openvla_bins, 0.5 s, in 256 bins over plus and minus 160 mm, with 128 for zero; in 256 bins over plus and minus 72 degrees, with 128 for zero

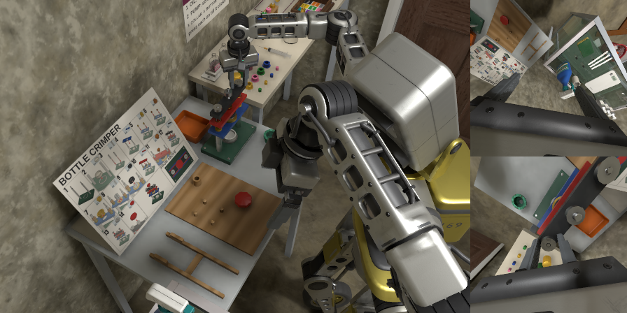R 11 -239 1416, 0 63 77, -95 24 -20, 35. L 61 58 730, -29 61 74, 3 78 -63, 110. Base. Camera 1953, 0 -63 -78

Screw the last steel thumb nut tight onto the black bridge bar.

128 128 128 128 62 47 80 128 128 128 128 128 128 255 128 128 128
